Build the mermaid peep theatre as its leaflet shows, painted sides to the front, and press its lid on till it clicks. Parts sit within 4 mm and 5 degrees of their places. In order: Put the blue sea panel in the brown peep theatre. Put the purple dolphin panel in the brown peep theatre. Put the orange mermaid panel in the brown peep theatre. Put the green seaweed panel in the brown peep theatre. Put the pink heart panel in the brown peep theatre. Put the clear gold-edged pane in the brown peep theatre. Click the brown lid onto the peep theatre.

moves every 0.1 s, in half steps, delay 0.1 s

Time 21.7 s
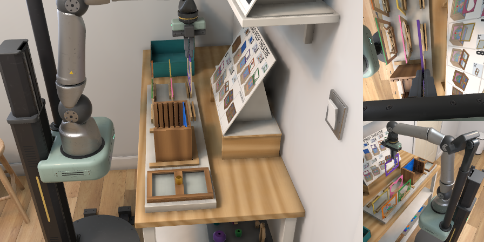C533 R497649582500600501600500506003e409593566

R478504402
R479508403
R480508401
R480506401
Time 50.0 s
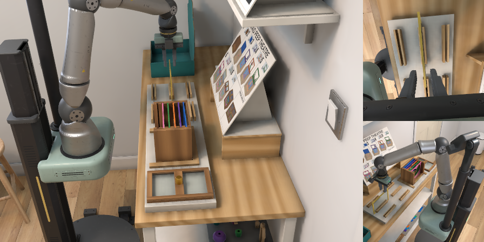C533 R478680636500600500600500506025e416594575

R501500509
hold
hold
R500514500
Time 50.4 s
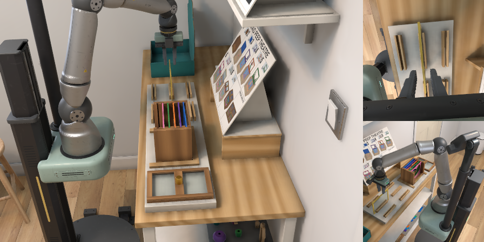C533 R478680638500600500600500506025e418595576

R500530500
R500534500
R500528500
R500518500
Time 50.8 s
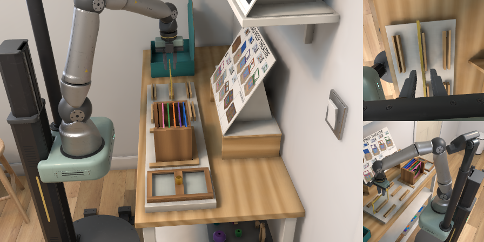C533 R478686638500600500600500506025e420596577

hold
hold
R500500500500500500474
hold
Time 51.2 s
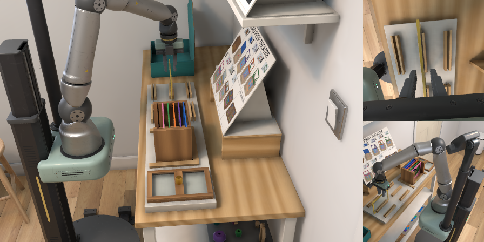C533 R478688638500600500600500506025e420596577

hold
hold
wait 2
R500470500
R500438500
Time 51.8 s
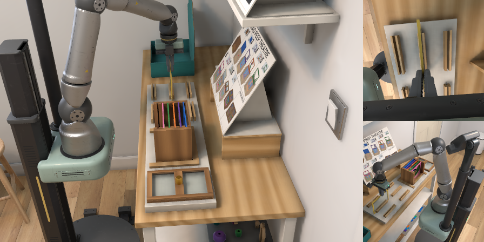C533 R478687638500600500600500506003e420596577

R500414500
R500400500
R501392497
R500394488
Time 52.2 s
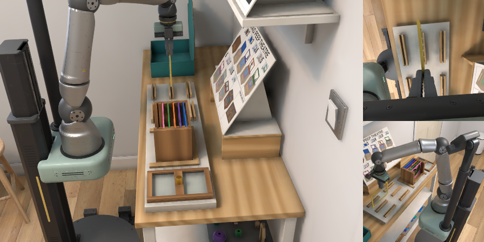C533 R478667638500600500600500506003e416594575

R497410463
R495432434
R491464410
R491490398
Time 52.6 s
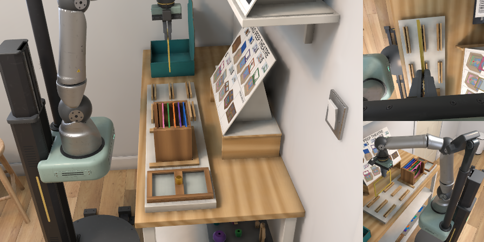C533 R477649628500600500600500506003e408593572

R492500393
R491502391
R489504392
R489504392
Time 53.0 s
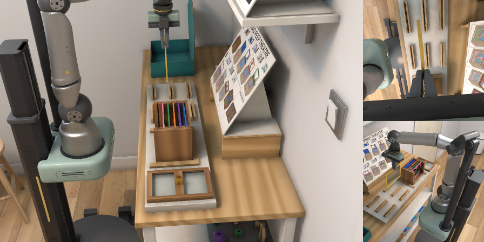C533 R475649604500600501600500506003e394592567

R491504391
R491502391
R492502393e473504503
R492504393
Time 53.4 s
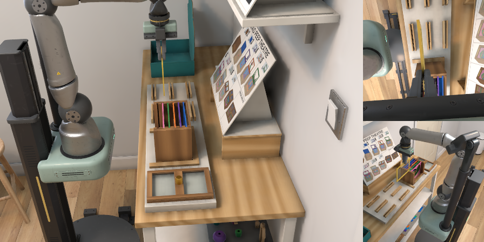C533 R473650580500600501600500506003e385592565

R489504392
R491504391
R492502393
R491504396
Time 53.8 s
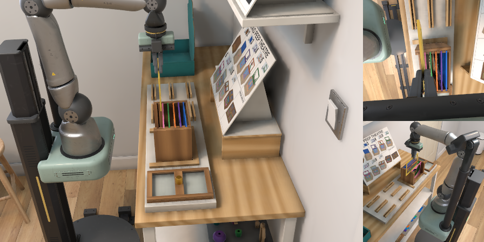C533 R472651555500600501600500506003e382593565

R492502412
R495502434
R497500466
hold
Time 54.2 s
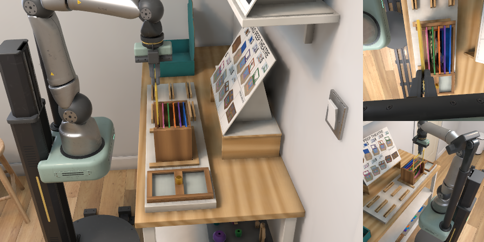C533 R470652538500600500600500506003e383592564

hold
R501500502
hold
hold
R500512500
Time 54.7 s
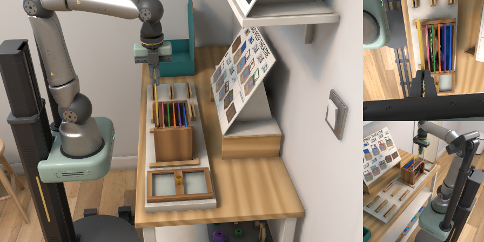C533 R470652538500600500600500506003e384592564

R500526500
R500536500
R500546500
R500566500
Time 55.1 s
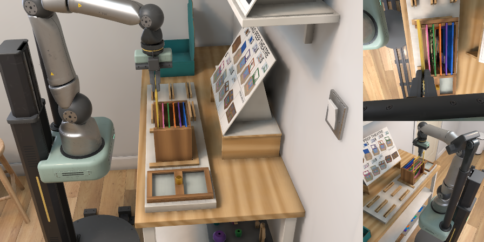C533 R470658538500600500600500506003e384592564

R500584500
R500590500
R498584501
R498564501
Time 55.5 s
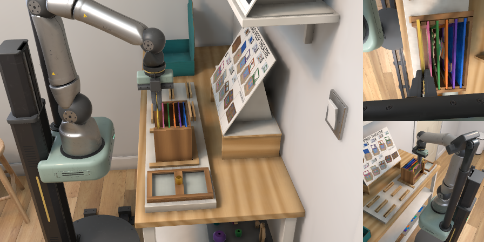C533 R470677538500600500600500506003e387592564

R500542500
R500518500
R498504501500502500510
R500500500500502500506
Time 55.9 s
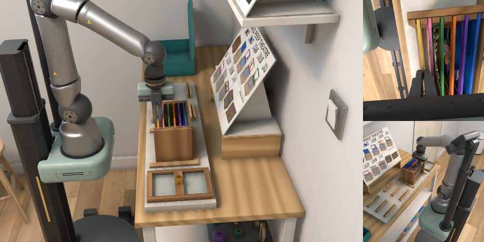C533 R470685538500600500600500506003e390592563

hold
hold
hold
hold
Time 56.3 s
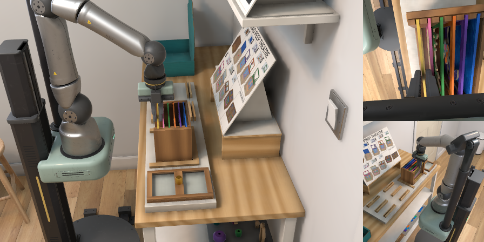C533 R470685538500600500600500505008e390592563

hold
R500496500
R500474500
R502452496
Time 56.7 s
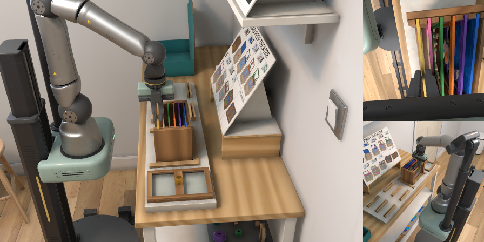C533 R470684538500600500600500505008e390592563

R506450477
R514460452
R525482429
R531500413500498500538
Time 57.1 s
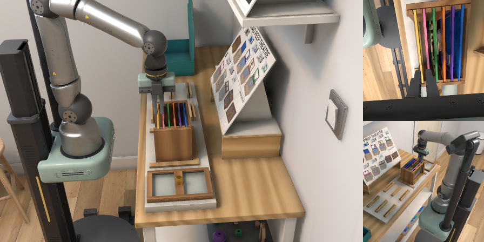C533 R473674531500600500600500505008e390592563

R533508401
R532508400
R533510401
R531518405
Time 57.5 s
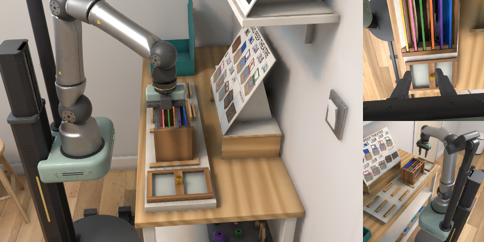C533 R480676509500600501600500506046e406592558

R528540415
R525562429
R517580453
R509592477
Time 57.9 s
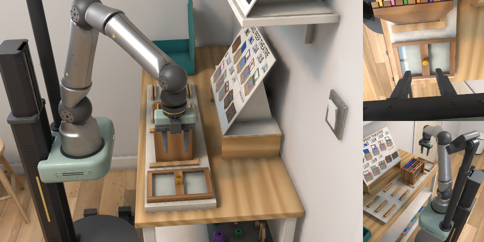C533 R486686492500600501600500506046e423597551

R503582493
R500562500
R498532501
hold
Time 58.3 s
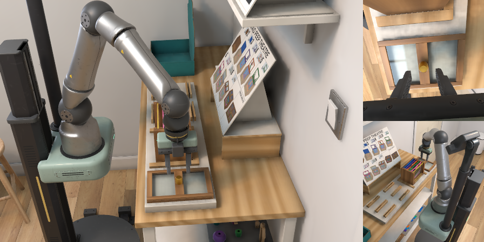C533 R487702490500600500600500506046e431600547

hold
hold
R500518500
R500536500
R500540500
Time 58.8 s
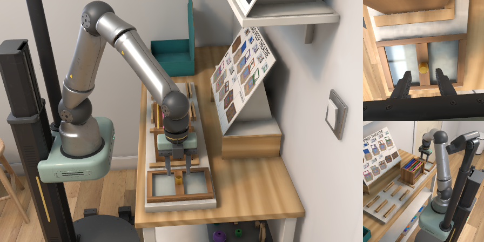C533 R487704490500600500600500506046e432601546

R499536503
R501522502
R500506500
hold
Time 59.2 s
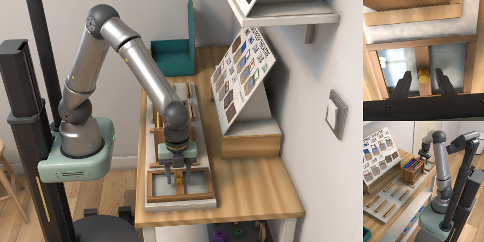C533 R487711490500600500600500506046e435602545

R500500500500500500460
R502500499500500500460
R500500500500500500460
R500500500500500500479
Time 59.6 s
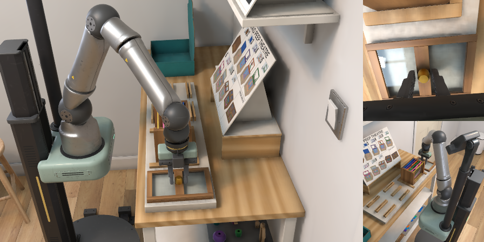C533 R487711490500600500600500506021e435602544

hold
R500500500
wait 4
R500472500
R500440500500504500500
R500414500500512500500
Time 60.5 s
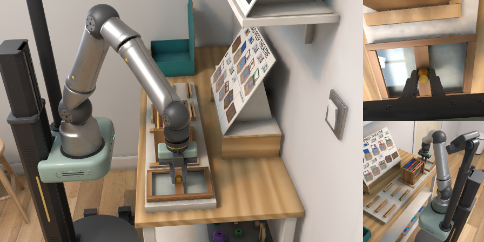C533 R487709490500600500600500506021e434602545

R500400500500520500500
R499392503500524500500
R500398507500526500500
R499418517501530502500
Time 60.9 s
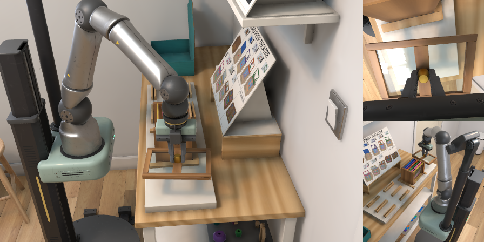C533 R487688490500600500600499492021e425598549

R497440528500534500500
R496462538500536500500
R495478544500536500500
R495490547500536500500
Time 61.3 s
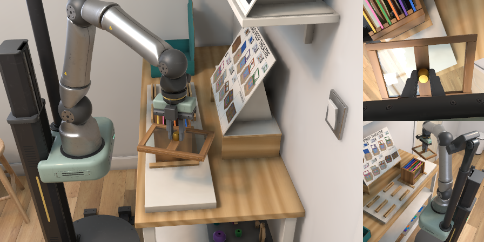C533 R486674496500600500594500467021e419595553

R494498549500538500500
R495502551501538502500
R497502550501536502500
R497502550500536500500
